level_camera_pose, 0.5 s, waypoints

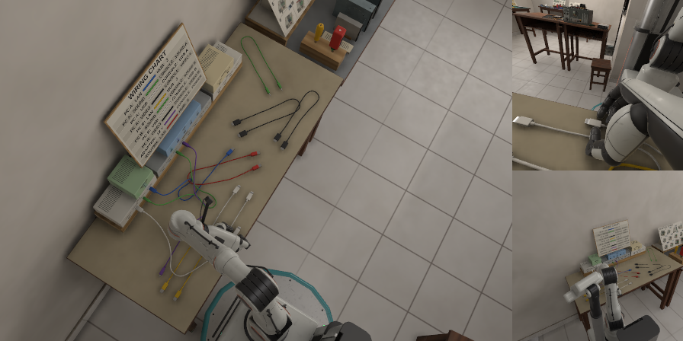R 34 1975 435, 27 90 35, 79 0 -61, 10, tips 25 44 155, 25 89 157, 9 61 105, -14 57 94, -30 56 85. Base. Camera 1973, 5 94 33, 100 -6 0
R509994359527590535579500439010t500500500i500500500m500500500r500500500l500500500 B500500500

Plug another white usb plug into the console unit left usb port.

R509994359528590535579499439001t499506500i501491500r500500499
